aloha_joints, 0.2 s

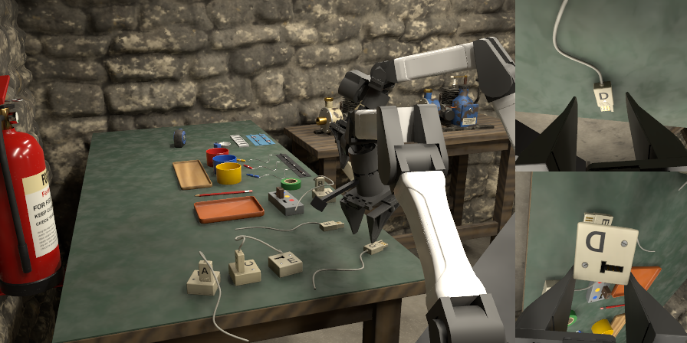R joints 1 28 76 56 71 30, 500 -215 969, 33 33 -88, 34 83 44, 54. L joints 47 54 48 70 75 -62, 393 -71 874, -10 -27 -96, 94 -34 0, 55. Camera -67 871 1357, 59 -74 -31, -79 -62 -3
[0.826, 0.940, 0.843, 1.222, 1.310, -1.074, 0.73, 0.019, 0.486, 1.318, 0.969, 1.237, 0.516, 0.72]

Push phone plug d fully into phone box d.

[0.842, 0.959, 0.840, 1.193, 1.270, -1.024, 0.73, -0.013, 0.438, 1.375, 0.874, 1.179, 0.520, 0.66]
